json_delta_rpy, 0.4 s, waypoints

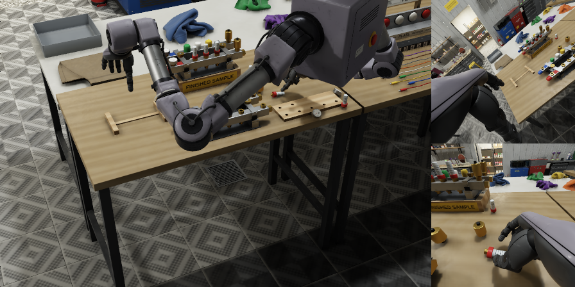R 388 -409 48, 35 47 -81, 72 -69 -9, 17, tips 15 24 124, 22 69 126, 5 43 74, -11 40 66, -27 38 59. L 480 400 458, 0 0 -100, -82 57 0, 96, tips 15 12 123, 26 -105 124, 5 -106 125, -16 -106 122, -40 -102 103. Base. Camera -590 1421 1335, 46 -64 -61, -81 -58 -1

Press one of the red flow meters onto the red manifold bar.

{"right": {"position": {"x": -0.4, "y": 0.9, "z": -28.9}, "rotation": {"roll": -0.3, "pitch": 0.0, "yaw": -3.9}, "grip": 0.07, "thumb": {"thumb_x": 0.2, "thumb_y": 8.4, "thumb_z": -1.3}, "index": {"index_x": -0.4, "index_y": -9.4, "index_z": -1.7}, "middle": {"middle_x": 0.0, "middle_y": 0.0, "middle_z": -1.4}, "ring": {"ring_x": 0.0, "ring_y": 0.0, "ring_z": -1.4}, "little": {"little_x": 0.0, "little_y": 0.0, "little_z": -1.2}}, "left": {"position": {"x": 0.0, "y": 0.0, "z": 0.1}, "thumb": {"thumb_x": 0.0, "thumb_y": -0.1, "thumb_z": 0.0}}, "base": {"forward": 0.0, "left": 0.1, "turn_left": 0.0}}
